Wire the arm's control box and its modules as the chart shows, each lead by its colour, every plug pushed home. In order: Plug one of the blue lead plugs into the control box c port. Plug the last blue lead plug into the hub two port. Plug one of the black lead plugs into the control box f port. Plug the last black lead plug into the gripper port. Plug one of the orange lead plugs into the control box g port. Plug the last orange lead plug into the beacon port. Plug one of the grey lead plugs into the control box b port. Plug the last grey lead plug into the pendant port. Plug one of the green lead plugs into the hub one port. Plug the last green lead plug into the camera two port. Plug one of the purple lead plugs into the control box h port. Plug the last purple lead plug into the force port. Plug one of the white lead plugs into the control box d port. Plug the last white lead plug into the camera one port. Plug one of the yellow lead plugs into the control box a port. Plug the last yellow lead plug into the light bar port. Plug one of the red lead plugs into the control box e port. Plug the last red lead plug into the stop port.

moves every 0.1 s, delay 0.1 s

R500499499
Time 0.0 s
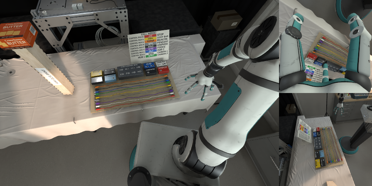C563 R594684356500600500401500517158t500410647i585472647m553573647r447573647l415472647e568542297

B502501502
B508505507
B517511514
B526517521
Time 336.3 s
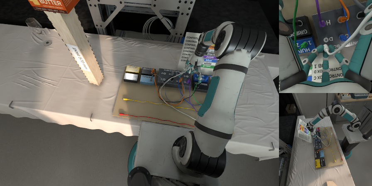C563 R591690393493598484476514596083t500382627i612463629m511509647r491514647l492493645e570568324

R502512494500523512500
R501508496500509505500
R499505498
R500504499
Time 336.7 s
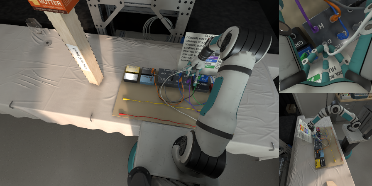C563 R590695391476596488501512599083t500382627i612463629m511509647r491514647l492493645e576571324

R501504500
R501503500
R500503500
R500503500
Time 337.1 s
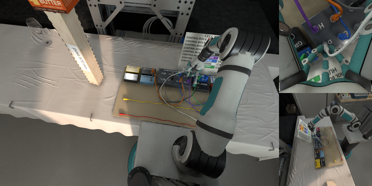C563 R591696391476596489501512599083t500382627i612463629m511508647r491514647l492492644e576572324

R500503499
hold
hold
hold
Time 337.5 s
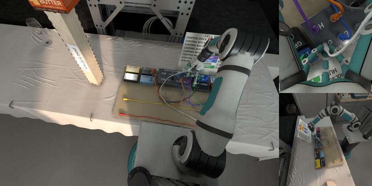C563 R591697391476596489501512599084t500382627i612463629m512508647r491514647l493492644e576573325

R500504499
R500507499
R500508499
R500508499
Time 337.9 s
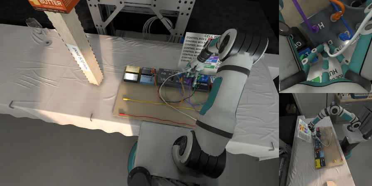C563 R591698392476596489501512599084t500382627i612463629m512507647r491514647l493492643e577573325

R500508499
R499508498r497501501
R499509498r495502502
R499510497r492504504l505508497
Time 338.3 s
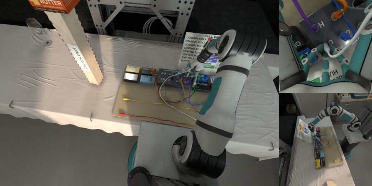C562 R591700393476596489501511599081t500382627i612463629m513507646r493511645l495490643e577575326

Rr490505505l505508497
Rr488506505
R498507497r486506505
R498505497
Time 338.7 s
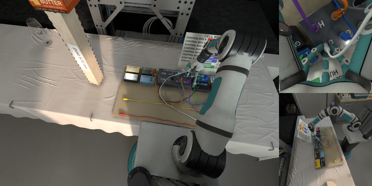C562 R591700393476596489501511599081t500382627i612463629m512507646r493511644l495490643e577575326

R498504497
hold
hold
R499505497500501500500m504505500r496505500l494498500
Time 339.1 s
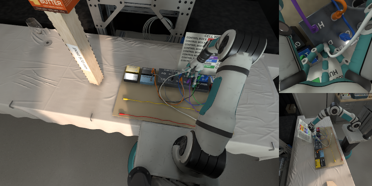C562 R591699392476596489501512599082t500382627i612463629m511507647r491511645l494490643e577574326

hold
Rm504505500r496505500l494498500
R500503498m504506500r496505500l494498500
Rm504506501r495505500l494498500
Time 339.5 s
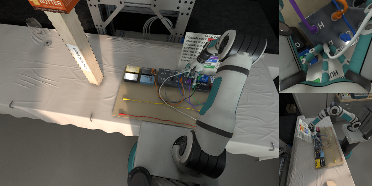C563 R591700392476596489501511599085t500382627i612463629m514511645r491513641l489488643e577574326

Rm505508502r495504499l494498499
R500501499m506510504r494504499l494498499
Rr494505500l494498499
Rm502506504r493508503l494498501
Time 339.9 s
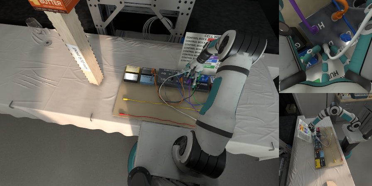C563 R591700392476596489501511599092t500382627i612463629m517514645r486516639l483486641e577574326

Rm499503502r493512505l497499501
Rm496500501r494513505l500500501
Rm495498501r495514505
R500501499500500499500m494497500r496514504
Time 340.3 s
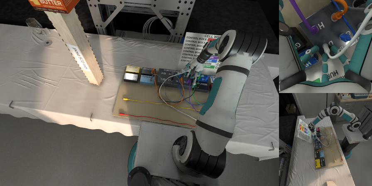C562 R591700392476596489501511599095t500382627i612463629m516514647r483521640l480485642e577574326

R498494498503499493500m495497500r496514504
R496486496506499487500m497498500r494513504
R495480495507499484500m502501500r493509504l500501501
R495480496507499485500m502504500r498498502l500504502
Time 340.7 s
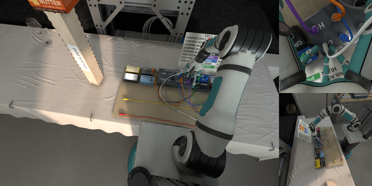C563 R590696391488599495502505600101t500382627i612463629m512512647r479534644l481485642e573568323

R497488498504499490500m502505500r501494502l500506502
Rm500504500r502493501l500506502
Rm500503500r502495501l499504502
Rl499502502
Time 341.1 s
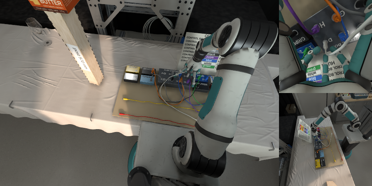C563 R589693391500600499501501600101t500382627i612463629m513517647r479529647l480492645e568561319

hold
Rm500501500
Rm496495500r493509501l506502500
Rr491512503
R500499499501500500500m496495500r491513502l506502500
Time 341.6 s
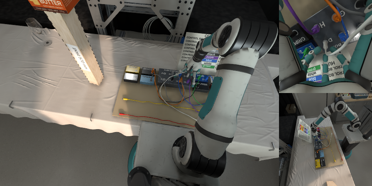C563 R589693391500600499501501600102t500382627i612463629m512516647r476532648l481493646e568561319

Rm496495500r491513501l506502500
Rm496495499r491513500l506502499
Rm496495499r491513500l506502499
Rm497496500r491513499l506502499
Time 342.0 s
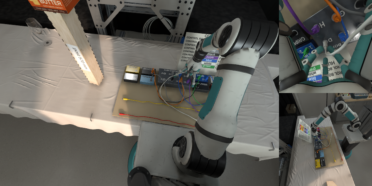C563 R589692391500600500501500600112t500382627i612463629m507509647r464550649l489496646e568560319

Rm497496500r491513498l505502500
Rm496495499r492511498l506503499
Rm495494498r494508499
Rm493493496r495506499l506504498
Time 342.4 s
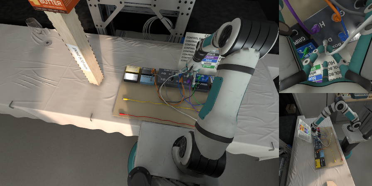C563 R589692391500600500501500600122t500382627i612463629m507508649r454564648l491496648e568560319

Rm492492494r496505499l507506497
Rm493496495r497504499l508507495
Rm494499497l509508493
R500503498
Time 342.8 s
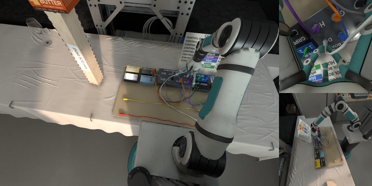C563 R589692391500600500501500600126t500382627i612463629m507508649r450569647l491497648e568560319

R500504499
R501506499
R500509500
R500512500m497496497l501499500
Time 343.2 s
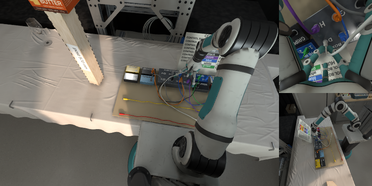C562 R590693391500600501501499600128t500382627i612463629m507509649r450569647l492498647e568561319

R500511500m496495496
R501512499m493495495l500501500
Rm490495494l499504500
R501511498m487496494l498507501
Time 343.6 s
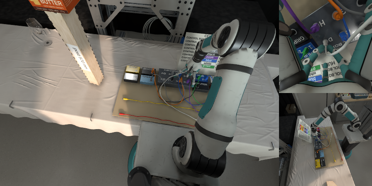C562 R590694392500600501501499600127t500382627i612463629m508506646r450569647l493494646e569562321

R501508498m486498495l498511501
R499503497
R499501498
R500502499
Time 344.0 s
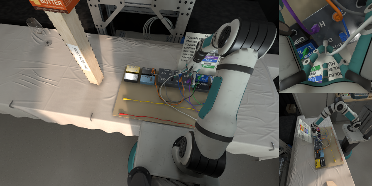C562 R590693391500600500501500600127t500382627i612463629m505509647r450569647l491497648e568561320

Rm499496499l503501498
Rm499494498l505501497
Rm498492497l505501496
Rm495491496l506503496
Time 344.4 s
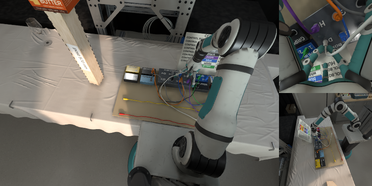C563 R590693391500600500501500600127t500382627i612463629m508506648r450569647l492495647e568561320

Rm504505501l493499501
Rm503506501l493500501
Rm502506501l493501501
Rm502507500l493500500
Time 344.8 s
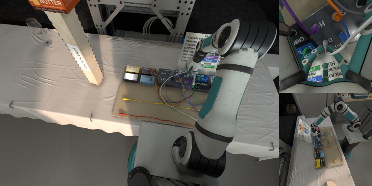C563 R590694391500600500501500600129t500382627i612463629m510510648r450569647l486495647e568562320

Rm502507500l494498500
Rm504506500l494497500
Rm503504500l496498500
hold
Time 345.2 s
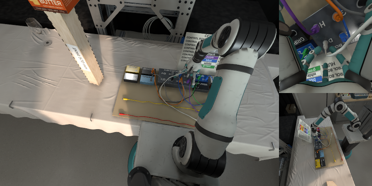C563 R590694391500600500501500600134t500382627i612463629m513517648r450569647l480493647e568562320

Rl499500500
Rm500501499
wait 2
R501485501
R503469501500501500500
R505453499500502500500
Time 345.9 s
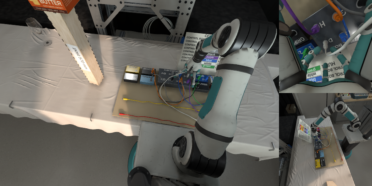C563 R590692391500600500501500600135t500382627i612463629m513518646r450569647l479492647e568561319

R506447491500505500500
R506459469500514500500
R507479447499522501500
R508493436499526501500
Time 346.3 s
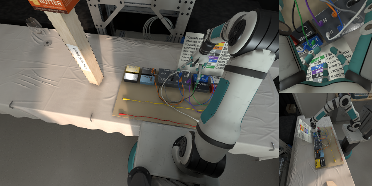C563 R592673383500600500516500599135t500382627i612463629m513518646r450569647l479493647e566546304

R508498435499526501500
R508500435499526501500
R508500435499527501500
R508500435499527501500
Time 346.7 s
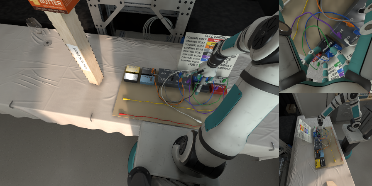C563 R595672359499600500548500588135t500382627i612463629m513518646r450569647l479493647e565539292

R507500435499526501500
R508502435499526501500
R508506436499526501500
R507518442499524500500
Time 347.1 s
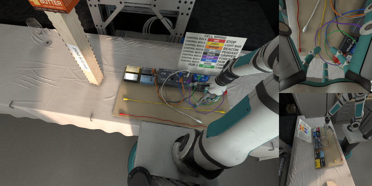C562 R598672332497600501578502563135t500382627i612463629m513518646r450569647l479493647e563532276

R506532449499521500500
R505544460497516502500
R505547472496511502500
R504538483497507501500
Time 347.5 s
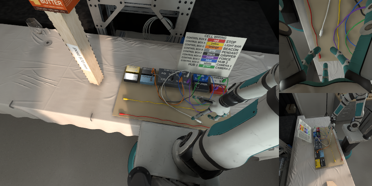C562 R601687309495600500594505533135t500382627i612463629m513518646r450569647l479493647e573535278

R502524489499504500500
R500510494500502500500
hold
hold
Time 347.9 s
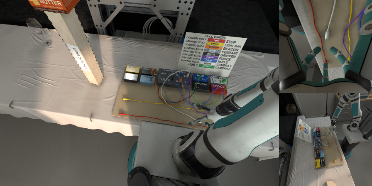C562 R601696305494600498596506528135t500382627i612463629m513518646r450569647l479493647e578538281

hold
R500500499
R498505501499503498500
R493513503497509496500
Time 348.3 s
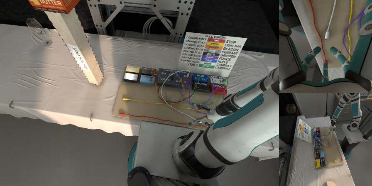C562 R601696305494600498596506528135t500382627i612463629m513518646r450569647l479493647e578538281

R490518505497511495500
R492518504498508495500
R495516502499506496500
R496515501500505496500
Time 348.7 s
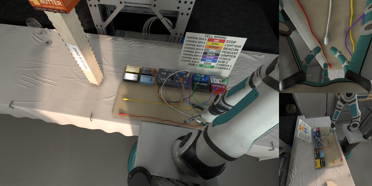C562 R598705306501600494599499514135t500382627i612463629m513518646r450569647l479493647e581543291

R497515501501504496500
R498514501501503497500
R499511500501502498500
R499509500502501499500
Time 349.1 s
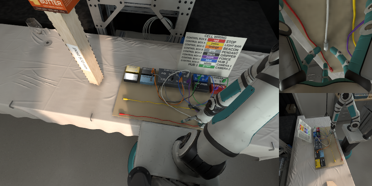C562 R597711307506600495599495509135t500382627i612463629m513518646r450569647l479493647e583548297

R499505500
hold
R500500499l499501500
hold
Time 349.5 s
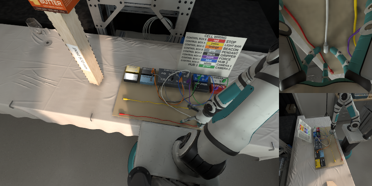C562 R597712307506600496599495509135t500382627i612463629m513518646r450569647l479493647e584549298

hold
Rl498501500
R500500499500501500500
Rm501500501l498501501
Rl500500501
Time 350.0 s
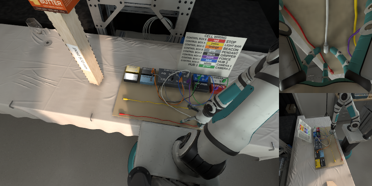C562 R597712307506600496599495508135t500382627i612463629m513518646r450569647l478494646e584549298

Rm501501501l500499501
R500501499l501498501
Rl501497500
Rm500502501l501496500
Rm495495500l507499500
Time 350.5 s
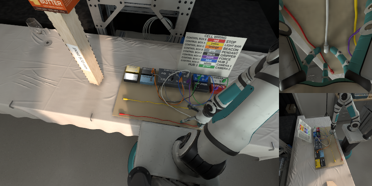C562 R597712307506600496600494508135t500382627i612463629m514518647r450569647l479494647e584549298

hold
Rm496496500l505502500
Rm500500501l500501501
Rm502502502l496500502
